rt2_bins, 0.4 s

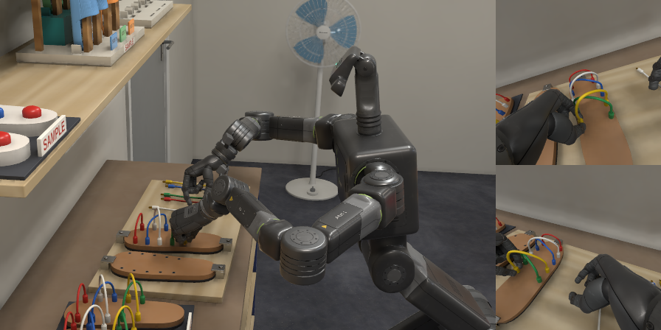R 501 -56 86, 7 47 -88, 99 -15 0, 9, tips 15 29 124, 15 64 125, 6 43 75, -10 40 66, -22 39 59. L 525 112 58, 3 -38 -92, -100 1 -4, 0, tips 15 -38 123, 17 -58 124, 6 -45 62, -10 -43 56, -22 -42 51. Base. Camera 469 1746 911, -6 -93 -37, -100 5 3

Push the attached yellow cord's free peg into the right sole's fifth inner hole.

0 128 128 128 128 128 128 230 128 128 128 128 128 128 128 128 128 128 128 128 128 128 128 128 126 128 128 128 128 255 128 128 128 128 128 128 128 128 128 128 128 128 128 128 128 128 128 128
